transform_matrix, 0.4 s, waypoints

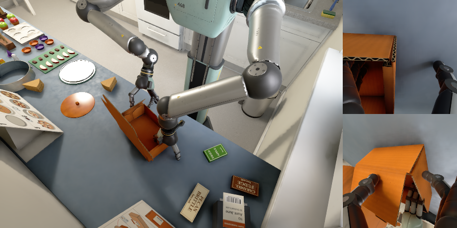R 433 -60 948, 58 18 -79, -76 46 -46, 76, tips 0 -47 145, 23 101 130, 0 46 147, -23 103 129. L 510 168 880, 0 2 -100, 23 97 2, 119, tips 0 69 145, 23 -68 146, 0 -68 146, -23 -68 146. Base. Camera 817 382 1672, -48 -32 -81, -59 81 3
right matrix: -0.286 -0.760 0.584 0.433 -0.869 0.462 0.176 -0.060 -0.404 -0.457 -0.793 0.948; gripper: 0.076; thumb: 0.000 -0.047 0.145; index: 0.023 0.101 0.130; middle: 0.000 0.046 0.147; ring: -0.023 0.103 0.129
left matrix: -0.973 0.231 0.004 0.510 0.231 0.973 0.020 0.168 0.001 0.021 -1.000 0.880; gripper: 0.119; thumb: 0.000 0.069 0.145; index: 0.023 -0.068 0.146; middle: 0.000 -0.068 0.146; ring: -0.023 -0.068 0.146
base: 0.000 0.000 0.000

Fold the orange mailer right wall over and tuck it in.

right matrix: -0.278 -0.821 0.499 0.446 -0.931 0.358 0.070 -0.039 -0.236 -0.445 -0.864 0.950; gripper: 0.077; thumb: 0.000 -0.049 0.145; index: 0.023 0.103 0.129; ring: -0.023 0.102 0.128
left matrix: -0.975 0.220 0.013 0.508 0.221 0.972 0.082 0.168 0.005 0.083 -0.997 0.869; gripper: 0.120; index: 0.023 -0.064 0.148; middle: 0.000 -0.069 0.147; ring: -0.023 -0.064 0.148
